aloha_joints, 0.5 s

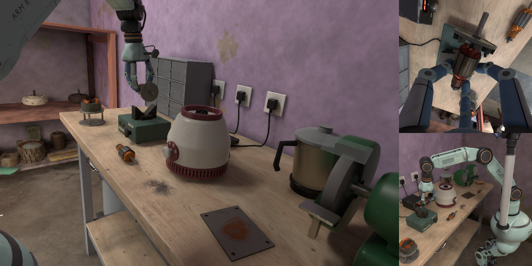R joints -58 35 65 -14 72 -121, 353 505 204, 14 0 -99, -99 -4 -14, 40, tips 0 -32 153, 21 15 146, -22 13 147. Torso joints 272. Camera 148 -345 342, 46 83 -33, 89 -45 9
[-1.018, 0.609, 1.139, -0.248, 1.252, -2.107, 0.28, 0.000, -0.032, 0.153, 0.021, 0.015, 0.146, -0.022, 0.013, 0.147, 0.272]

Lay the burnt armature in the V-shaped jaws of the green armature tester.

[-1.034, 0.788, 0.902, -0.248, 1.299, -2.116, 0.18, 0.000, -0.010, 0.147, 0.020, 0.000, 0.143, -0.021, 0.001, 0.144, 0.273]
